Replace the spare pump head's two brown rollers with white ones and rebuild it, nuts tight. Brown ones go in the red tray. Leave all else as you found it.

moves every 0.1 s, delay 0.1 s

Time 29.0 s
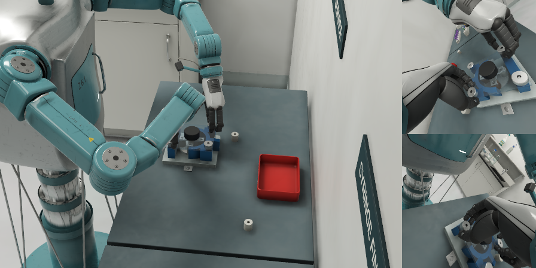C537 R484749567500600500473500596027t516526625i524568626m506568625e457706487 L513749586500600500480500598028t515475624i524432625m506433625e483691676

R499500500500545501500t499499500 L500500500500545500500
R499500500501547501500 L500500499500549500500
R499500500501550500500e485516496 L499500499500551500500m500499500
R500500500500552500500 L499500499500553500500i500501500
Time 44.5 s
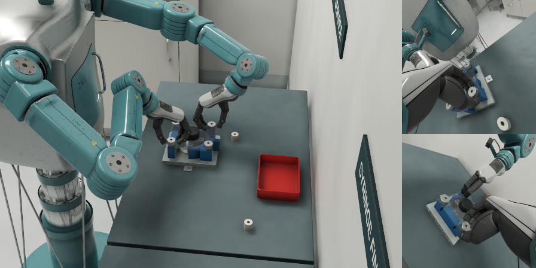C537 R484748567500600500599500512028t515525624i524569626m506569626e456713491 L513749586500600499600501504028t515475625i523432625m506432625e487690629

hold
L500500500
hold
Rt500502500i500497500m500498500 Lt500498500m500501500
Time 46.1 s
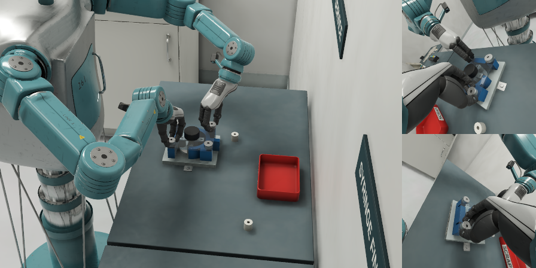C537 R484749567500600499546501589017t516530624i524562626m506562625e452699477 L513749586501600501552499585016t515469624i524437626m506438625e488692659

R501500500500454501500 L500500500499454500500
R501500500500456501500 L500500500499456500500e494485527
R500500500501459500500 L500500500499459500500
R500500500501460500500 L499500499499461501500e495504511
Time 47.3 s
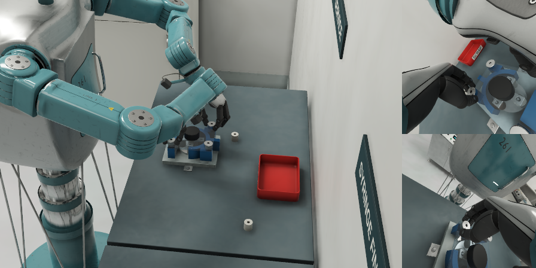C537 R484749567500600500408500538016t516531624i525562626m507562625e470694503 L512749586501600499411501545016t514470624i524438625m506438625e481703671

hold
R500500499500501500500t500508498i499495499m500497499 L501500500501501500500t502491498i499504499m500503499
R500500499500504500500t501500500i500499500m500499500 L501500500501504500500t500499500i500499500m500500501
R500500500500515500500t500499500i500501500m500501500 L501500500501515501500t500501500m500499500
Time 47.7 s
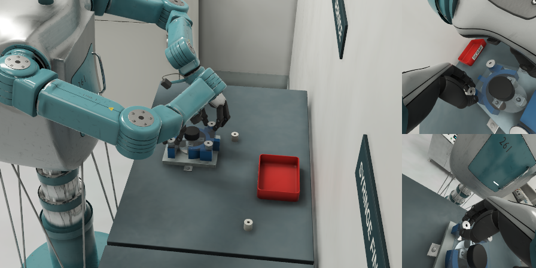C537 R484749567500600500408500540017t516530624i525562626m507563625e470694503 L512749586501600500411501546017t514470625i524438626m506438625e481704671

R500500500500529500500t500499500i500502500m500501500 L500500500501529501500t500501500i500499500m500498500
R500500499500538500500t500498500i500502500m500502500e485501467 L500501500500539500500t500502500i500498500m500498500
R500500499500543500500t500498500i500503500m500503500 L500501500500543500500t500502500i500497500m500497500e502480512
R500500500500544500500t501497499i500503499m500503499 L501500501500543501500t500504500i500495500m500495500
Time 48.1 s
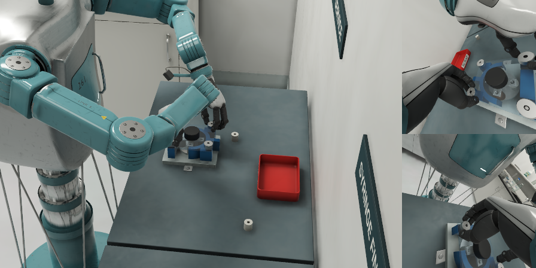C537 R484749567500600499434501575022t516528624i525565626m507565625e466695494 L512749586500600501440500580022t515473625i524436626m506435626e480700676

R500500499501544500500t500499500i500504500 L501499500500543501500t500502500m500497500
R499501499501543501500t500499500i499503500m500501500 L501500500500544500500i500498500
R500500500500544501500m500501501 L501500500500544500500
R500499501500544500500i499500500 L500500500500545500500m501500500
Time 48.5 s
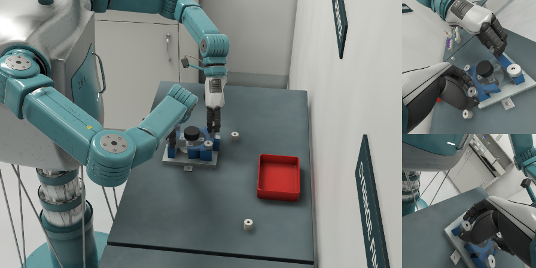C537 R484749567500600499492501600027t516526624i525569626m507568625e458694481 L513749586500600501499499600028t514475625i524431626m506432626e482695674

R499499501501545500500t499500500e487507488 L499500499499546500500
R499500500501546500500 L499500499500546500500
R500500500500547500500 L500500499500547500500
R501500500500550500500 L500499500500550500500e508488445
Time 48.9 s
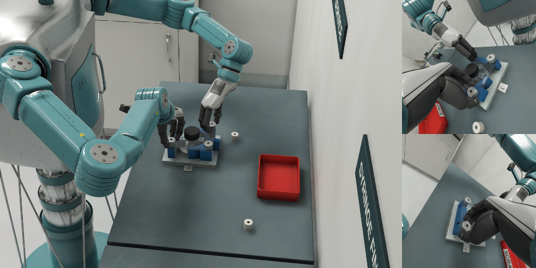C537 R484749567499600499555501584028t515526624i524569626m507568625e453697476 L513749586500600500561500580028t514475625i524431626m507432626e486696661

R501500501500555500500 L500500500501554500500
R501499500500553499500 L501500500501552499500
R501499500500545499500 L500500500501545499500
R501500500500530499500 L501499501501530499500
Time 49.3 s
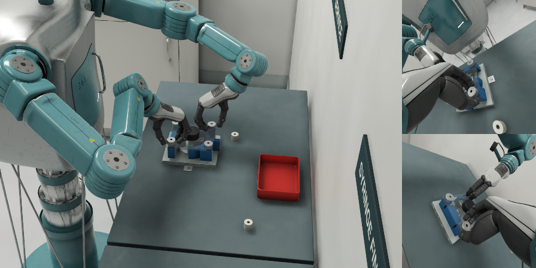C537 R484748567500600500597500525028t515526624i524568626m507568625e456708486 L513749586500600499598500518028t514475625i524431626m507432626e488692636

R501501500499513500500
R500501500 L501501500501503499500
hold
R500500500500500500500 L500500500
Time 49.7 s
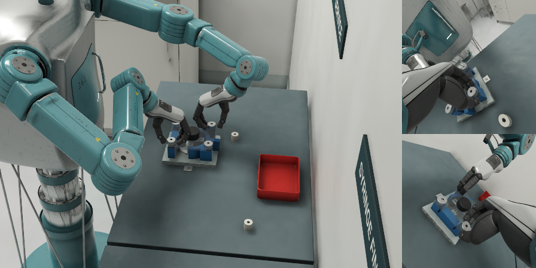C537 R484749567500600500600500506028t515526624i524568626m507568625e458712493 L513749586500600500600500499028t514475625i524431626m507432626e486691627

hold
hold
Rt500502501i500495500m500496500 L500500500500499500500t501495500i500504500m500504500
R500500500500499500500t500508501i500493500m500495500 Lt501493500i500506500m500506500
R500500500500497500500t500505500i500493500m500495500 L500501500500498500500t500493500i500506500m500506500
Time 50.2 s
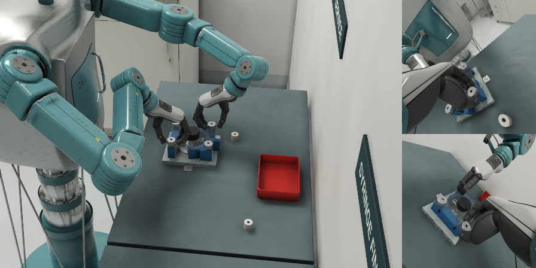C537 R484748567500600500600500506027t515526624i524567626m507567625e458712493 L513748586500600500600500499026t515474625i524432626m507433626e486691628

R500500500500494500500i500494500m500495500 L500500500500494500500t500494500i500506500m500506500
R501500500499483500500t500505498i499497499m500498499e497489485 L501500500500483500500t500495498i499503499m499503498e505501520
R500501500499470500500t501512497i499494498m499496498 L501501500500470500500t501489496i499505498m499505497
R500501500500456500500t501519495i498492497m499494497 L501501501500456500500t502483494i498508497m499508496
